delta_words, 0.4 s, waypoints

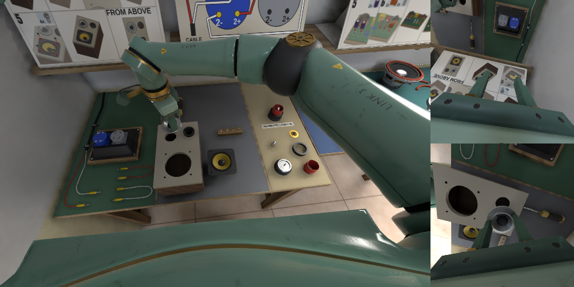R -146 410 323, 1 100 0, -59 1 80, 45. L -464 124 414, 9 97 24, -99 11 -6, 53. Base. Head -5 59. Camera 597, 0 86 51, 100 0 0

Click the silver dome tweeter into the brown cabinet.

R left 15 down 29 tipaway 0 close 10 L right 0 B500500500
